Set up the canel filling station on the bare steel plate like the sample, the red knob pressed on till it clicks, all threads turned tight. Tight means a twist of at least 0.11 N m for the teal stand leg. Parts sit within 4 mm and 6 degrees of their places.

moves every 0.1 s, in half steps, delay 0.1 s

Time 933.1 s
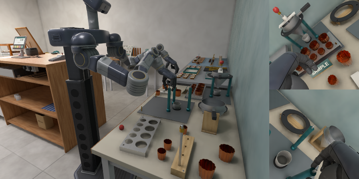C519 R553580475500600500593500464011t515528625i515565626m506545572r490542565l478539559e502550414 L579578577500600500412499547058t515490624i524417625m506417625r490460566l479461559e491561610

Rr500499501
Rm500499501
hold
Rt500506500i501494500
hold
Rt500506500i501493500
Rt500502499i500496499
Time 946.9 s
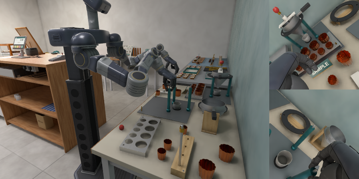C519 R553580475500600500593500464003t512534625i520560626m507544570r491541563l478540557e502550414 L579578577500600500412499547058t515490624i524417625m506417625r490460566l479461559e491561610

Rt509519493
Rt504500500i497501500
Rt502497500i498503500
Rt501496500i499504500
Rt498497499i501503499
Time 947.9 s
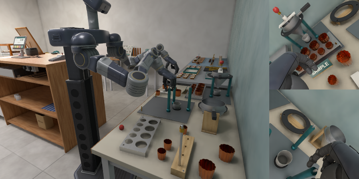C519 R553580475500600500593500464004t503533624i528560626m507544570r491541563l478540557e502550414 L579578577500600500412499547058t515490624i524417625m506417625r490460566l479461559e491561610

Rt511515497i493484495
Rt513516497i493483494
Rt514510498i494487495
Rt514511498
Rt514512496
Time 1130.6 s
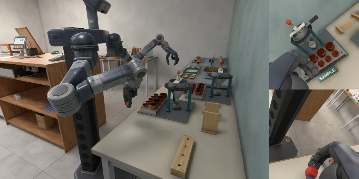C519 R493583438499600500472500596019t515530624i524563625m507565625r490540558l479540552e438552378 L579558577500600499412501547037t515479624i524427626m507427625r490460566l479461560e500555608

R580448554500520500500e597466501
R583454554500522500500r500501499l500501499e594474511
R583454554501522498500e591480522
R581456555501522498500e587474526
R581456555501522498500r500502499e584462529
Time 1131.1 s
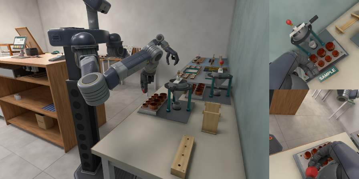C519 R516569452499600500491500600019t515530624i524563625m507565625r490542556l478542551e464543379 L579558577500600499412500547037t515479624i524427626m507427625r490460566l479461560e500555608

R583456554501522498500
R583456554500522497500
R583454554500522497500
R581454552500522500500e565452547
R581456552501522498500
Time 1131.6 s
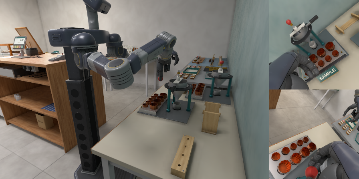C519 R540557467499600500512500599019t515530624i524563625m507565625r490543556l478542551e486532389 L579558577500600499412501547037t515479624i524427626m507427625r490460566l479461560e500556609

R581456552500520497500
R581456552500520497500
R578458550500520500500
R572462545500520500500e538460564
R552478534500516497500
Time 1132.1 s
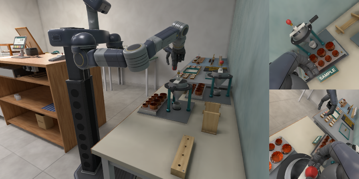C519 R563545482498600501531500595019t515530624i524563625m507565625r490543556l478542551e502521406 L579558577500600499412501547037t515479624i524427626m507427625r490460566l479461560e500555609

R529504518500510497500
R512516504
hold
hold
hold
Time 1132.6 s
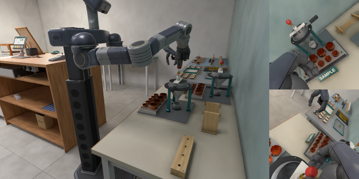C519 R569545486499600500537500593019t515530624i524563625m507565625r490543556l478542551e506518413 L579558577500600499412500547037t515479624i524427626m507427625r490460566l479461560e500555609

hold
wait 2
R495500496
hold
hold
Ri498484495m498484493
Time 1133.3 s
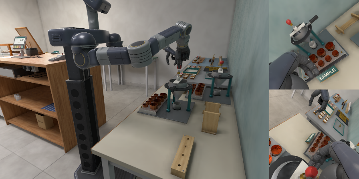C519 R569546486500600500537500593019t515530624i524563625m507565625r490543556l478542551e506518413 L579558577500600499412501547037t515479624i524427626m507427625r490460566l479461560e500555609

hold
hold
R495502496
R497506495
hold
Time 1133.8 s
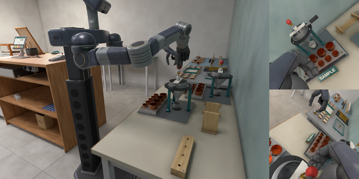C519 R569546486500600500537500593018t515531624i525563626m505564625r490543556l478542551e506518412 L579558577500600499412501547037t515479624i524427626m507427625r490460566l479461560e500555609

R497502497
R497510497
R497516497
R497510497
R497502497
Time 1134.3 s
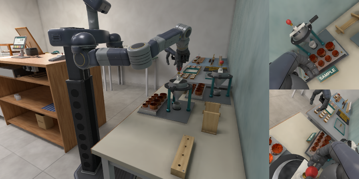C519 R569549485500600500537500593018t515531624i525563626m505564625r490543556l478542551e506520412 L579558577500600499412501547037t515479624i524427626m507427625r490460566l479461560e500555609

hold
hold
R498502499
R498504499
R498504499
R498502499t502522492i497488496m501488495
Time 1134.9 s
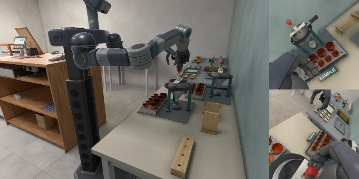C519 R569550485500600500537500593018t515531624i525563626m505564625r490543556l478542551e506520412 L579558577500600499412501547037t515479624i524427626m507427625r490460566l479461560e500555609

Rt500508498i499496499m500496499
Rt500499500i500501500m500501500
R497500497t500498500i500502500m499502500
Rt500498500i500503500m500503500
Rt500497500i500504500m500504500
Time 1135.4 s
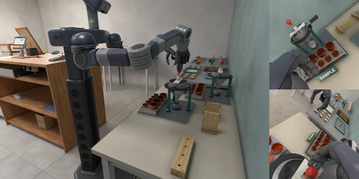C519 R569550485500600500537500593023t515528624i525565626m504567625r490543556l478542551e506521412 L579558577500600499412501547037t515479624i524427626m507427625r490460566l479461560e500555609

Rt500494500i500507500m501506500r500498504l500498504
Rt500495500i499505500m501503500l500499503
Rt500497500m501501500r500498507l501498506
Rr500499504l501500503
Rm501500500r500500504l500500503
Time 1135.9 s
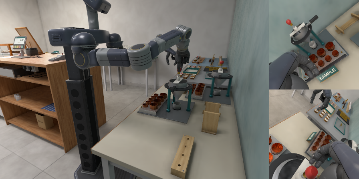C519 R569550485500600500537500593034t515522624i524571626m506571625r490541562l478540556e506521412 L579558577500600499412501547037t515479624i524427626m507427625r490460566l479461560e500555609

R497488497r500500502l500500502
R497476497r500500502
R497464500r500500502
R497458500l501500501e501474508
R496462499r500499501
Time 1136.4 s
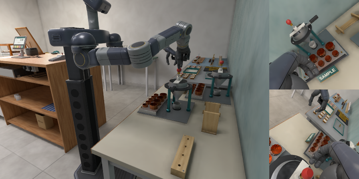C519 R569545485500600500537500593034t515522624i524571626m506571625r490541565l478540558e506519413 L579558577500600499412501547037t515479624i524427626m507427625r490460566l479461560e500555609

R496472499l500499501
R497486497
hold
hold
hold
Rt505502501i500504500m500501500
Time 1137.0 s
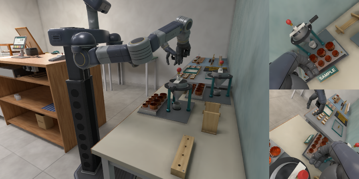C519 R569540485500600500537500593034t515522624i524571626m506571625r490540566l478539560e506515414 L579558577500600499412500547037t515479624i524427626m507427625r490460566l479461560e500555608

Rt529516498i501523499m500512503r500500505l501500501
Rt548536485i502545492m500535503r498510535l500500514
Rt545553468i503560475m499562490r494552553l493523540
Rt519560457i502546474m498559480r493596529l482565536
Rt494548463i500523483m498542476r495587499l479577511
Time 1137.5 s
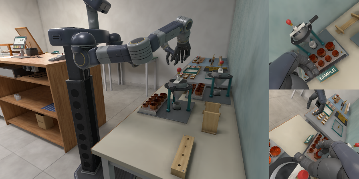C519 R569540485500600500537500593045t569565603i527628611m506623624r486569617l477549592e506515414 L579558577500600499412501547037t515479624i524427626m507427625r490460566l479461560e500555608

Rt486527480i500508492l487556488
Rt490510493i500503496m499509491l497521487
Rt494503500r499509491l502508493
R497506500504500498500m500502498l501505494
R498518506512500494500
